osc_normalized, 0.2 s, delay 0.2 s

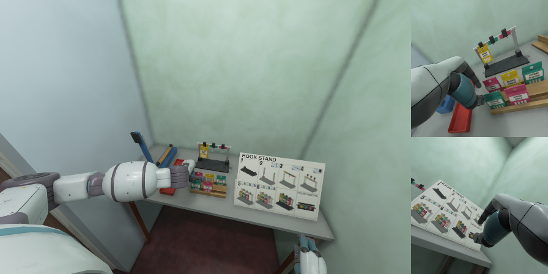R 470 -205 123, 86 -1 -51, 51 -1 86, 15, tips 21 33 153, 23 83 154, 8 54 93. L 600 325 129, 25 5 -97, -88 -41 -24, 12, tips 21 -35 153, 23 -81 155, 9 -54 93. Base. Head 23 32. Camera 121 35 743, 78 33 -53, 39 -92 0

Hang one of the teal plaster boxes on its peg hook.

[0.000, 0.000, 0.000, 0.000, 0.000, 0.000, 0.74, 0.000, 0.000, 0.000, 0.000, 0.000, 0.000, 0.000, 0.000, 0.000, -0.001, 0.000, -0.042, 0.012, 0.008, 0.000, 1.00, 0.001, -0.016, 0.000, 0.005, 0.031, 0.001, 0.000, 0.000, 0.000, 0.000, 0.000, 0.000, 0.000, 0.000]
